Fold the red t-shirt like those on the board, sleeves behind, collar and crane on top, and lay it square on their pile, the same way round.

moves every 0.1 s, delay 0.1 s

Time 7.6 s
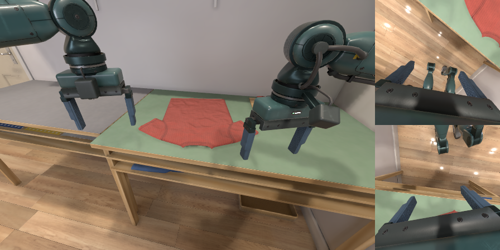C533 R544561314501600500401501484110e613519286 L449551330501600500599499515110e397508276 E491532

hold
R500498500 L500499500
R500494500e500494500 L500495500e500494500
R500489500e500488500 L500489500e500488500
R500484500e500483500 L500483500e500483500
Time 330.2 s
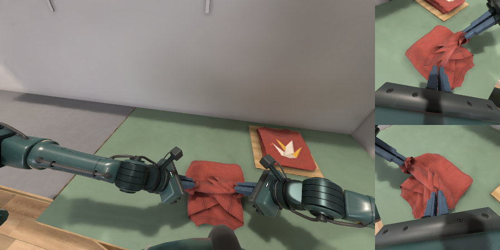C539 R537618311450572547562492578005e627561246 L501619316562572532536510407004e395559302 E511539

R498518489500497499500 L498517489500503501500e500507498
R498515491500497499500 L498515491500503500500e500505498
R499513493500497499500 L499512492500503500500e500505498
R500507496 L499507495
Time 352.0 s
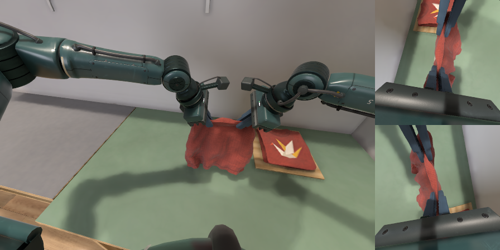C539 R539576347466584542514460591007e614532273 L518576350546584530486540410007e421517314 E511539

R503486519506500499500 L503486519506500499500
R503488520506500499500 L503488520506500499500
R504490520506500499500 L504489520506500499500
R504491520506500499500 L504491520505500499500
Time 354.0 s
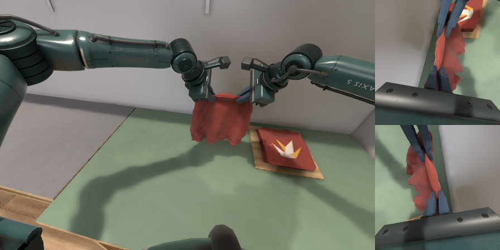C539 R542568368468575557512443582007e608532279 L521568372547576545487556418007e426517316 E511539

hold
hold
hold
hold
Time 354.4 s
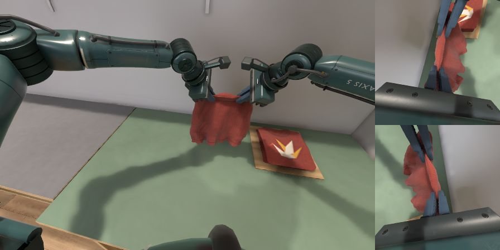C539 R542568369468575557512443582007e608532279 L521568372547576545487556418007e427517316 E511539

hold
hold
hold
R500499500 L500499500
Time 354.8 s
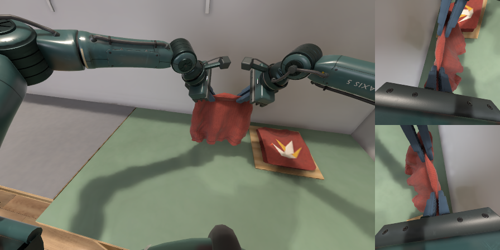C539 R542568369468575557512443582007e608532279 L521568372547576545487556418007e427517316 E511539

R500493500e500491500 L500493500e499494500
R500485500e500483500 L500484500e499485500
R500478500e500478500 L499478499e499478499
R500477499e500478500 L499477499e499477499
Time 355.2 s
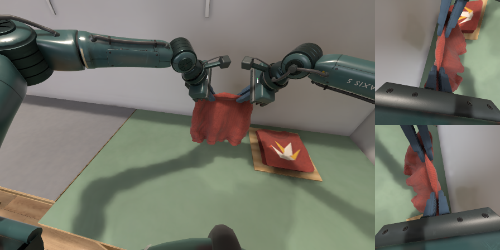C539 R542567369468575557512443582007e608531279 L521567372547576545487556418007e426517316 E511539

R500477500e500478500 L500477500e499478500
R500482500e500480500 L500482501e500480500
R500490500e500488500 L500491500e500488500
L500497500e499496500
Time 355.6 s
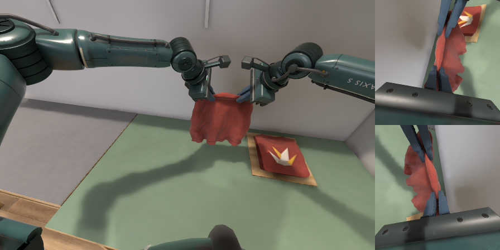C539 R542568368468575557512443582007e608531279 L521567372547576545487556418007e426517316 E511539

Le499500500
hold
hold
hold
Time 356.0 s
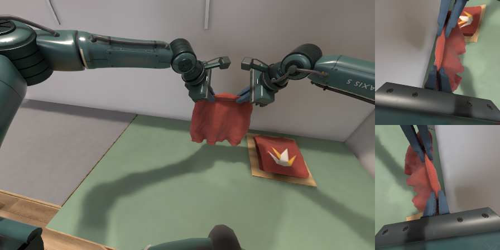C539 R542568368468575557512443582007e608531279 L521568372547576545487556418007e426517316 E511539

hold
hold
hold
R500500500e500513502
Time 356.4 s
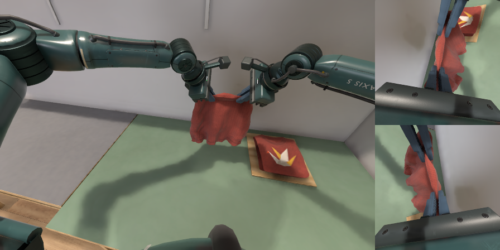C539 R542568368468575557512443582007e608531279 L521568372547576545487556418007e426517316 E511539

Re501525502
R501501500e499529504
Re496527505
Re494527505
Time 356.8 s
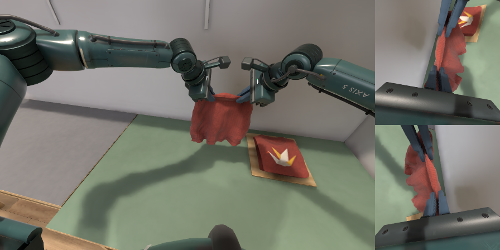C539 R542568368468575557512443582007e607542280 L521568372547576545487556418007e426517316 E511539

R500501500e492534505
Re488544507
Re488534505
R501499500500500499500e487528504
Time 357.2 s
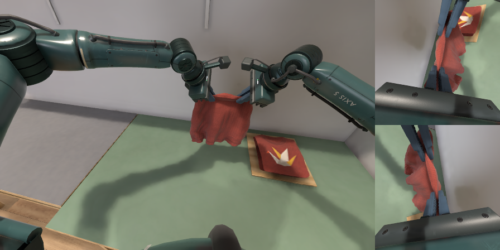C539 R542567368467575557512443581007e604554282 L521567372547576545487556418007e426517316 E511539

Re484527505
Re483526504
Re486520503
R500501500
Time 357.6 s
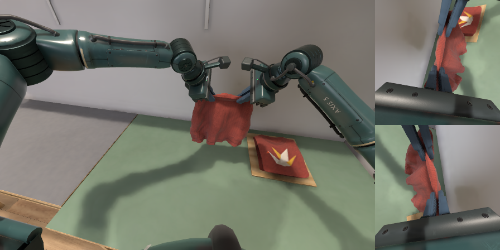C539 R542568368468576557512444582007e597565283 L521568372547576545487556418007e426517316 E511539

hold
hold
hold
hold
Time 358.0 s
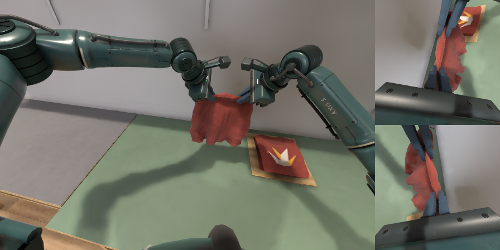C539 R542568368468576557512443582007e597565284 L521567372547576545487556418007e426517316 E511539

hold
hold
hold
B500496499
B500490497
